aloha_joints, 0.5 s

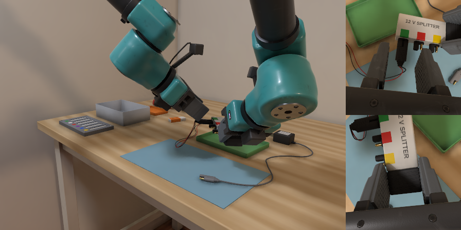R joints -1 50 82 46 39 83, 726 -110 87, 27 72 -64, 89 -44 -12, 39. L joints -22 48 96 63 -18 94, 704 -17 128, 73 -24 -64, -44 -88 -18, 37. Camera 275 -462 279, 60 75 -26, 78 -62 1
[-0.382, 0.830, 1.674, 1.095, -0.308, 1.634, 0.39, -0.022, 0.880, 1.429, 0.805, 0.679, 1.455, 0.42]

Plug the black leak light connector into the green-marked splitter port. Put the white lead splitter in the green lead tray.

[-0.366, 0.675, 1.831, 1.062, -0.301, 1.655, 0.74, -0.069, 1.064, 1.044, 0.600, 0.966, 1.556, 0.31]
